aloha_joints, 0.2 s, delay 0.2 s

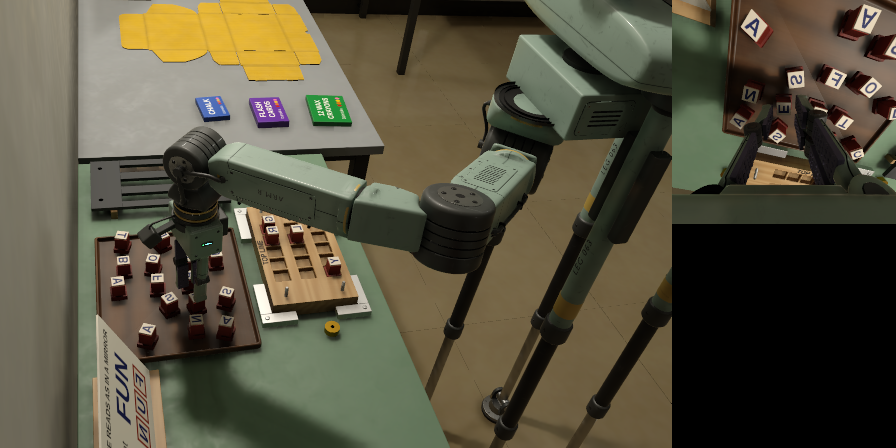R joints -51 103 94 92 77 86 -57, 772 44 69, 0 0 -100, 28 -96 0, 28. Torso joints 618. Base. Camera 881 838 879, -30 -71 -63, -95 28 14
[-0.885, 1.793, 1.638, 1.605, 1.352, 1.500, -0.987, 0.24, 0.618, 0.000, 0.000, 0.000]

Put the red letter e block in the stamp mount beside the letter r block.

[-0.886, 1.785, 1.646, 1.611, 1.362, 1.489, -0.994, 0.24, 0.618, 0.000, 0.000, 0.000]
